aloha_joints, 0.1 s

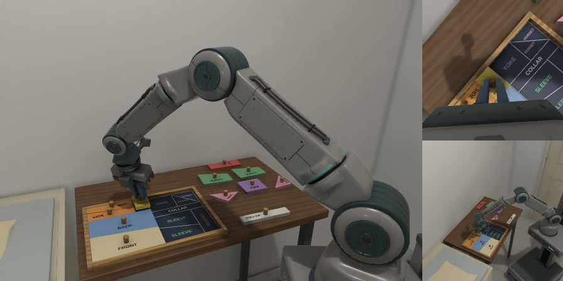R joints 31 48 1 82 -26 49 97, 555 -370 52, -11 -31 -94, -94 34 0, 14. Torso joints 506. Base. Camera 340 449 554, 0 -93 -36, -100 -1 2
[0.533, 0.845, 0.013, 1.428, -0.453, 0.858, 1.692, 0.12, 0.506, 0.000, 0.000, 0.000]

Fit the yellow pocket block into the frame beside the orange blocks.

[0.533, 0.851, 0.010, 1.432, -0.454, 0.849, 1.695, 0.00, 0.506, 0.000, 0.000, 0.000]
